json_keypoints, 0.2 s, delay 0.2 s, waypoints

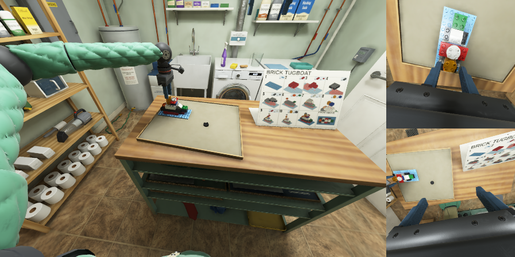R 787 -208 488, 0 0 -100, 0 -100 0, 110. L 821 204 135, 0 0 -100, -99 14 0, 41. Camera 148 7 470, 75 6 -65, 8 -100 0
{"right": {"points": [787.5, -207.4, 607.8, 787.3, -142.6, 487.7, 787.2, -272.6, 488.0]}, "left": {"points": [820.6, 203.7, 254.7, 790.3, 207.7, 134.7, 850.7, 199.3, 134.7]}}

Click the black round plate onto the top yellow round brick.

{"right": {"points": [787.5, -208.0, 607.5, 787.3, -143.1, 487.4, 787.3, -273.1, 487.6]}, "left": {"points": [785.7, 133.8, 261.2, 761.1, 134.8, 141.2, 810.0, 132.2, 141.2]}}
